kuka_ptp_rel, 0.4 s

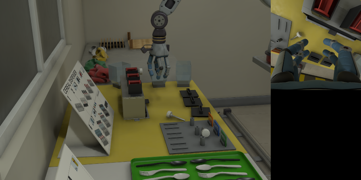R joints 9 42 105 0 32 58, 777 -85 185, 3 -1 -100, 41 -91 2, 40, tips 18 -28 147, 18 28 146, -18 28 147, -18 -28 146. Torso joints 517. Base. Camera 973 1463 649, -5 -94 -33, -100 7 -4

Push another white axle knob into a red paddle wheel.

PTP_REL {A1 -5.02, A2 0.60, A3 2.25, A4 -0.74, A5 -1.67, A6 42.35}
GRIP(40.6)
